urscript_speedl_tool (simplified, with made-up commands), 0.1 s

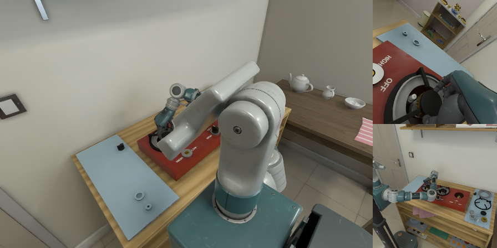R -123 602 700, -1 100 0, -76 -1 -65, 33, tips 15 14 124, 15 79 126, 6 45 63, -10 42 56, -22 42 51. Base. Camera 1558, -2 61 79, 100 4 0

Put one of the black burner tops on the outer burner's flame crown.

speedl(in_tool([0.004, -0.001, 0.023, 0.00, 0.00, 0.00]), a=5)
rq_move(207)
set_thumb([0.000, 0.000, 0.000])
set_index([0.000, 0.000, 0.000])
set_middle([0.000, 0.000, 0.000])
set_ring([0.000, 0.000, 0.000])
set_little([0.000, 0.000, 0.000])
set_base([0.000, 0.000, 0.00])
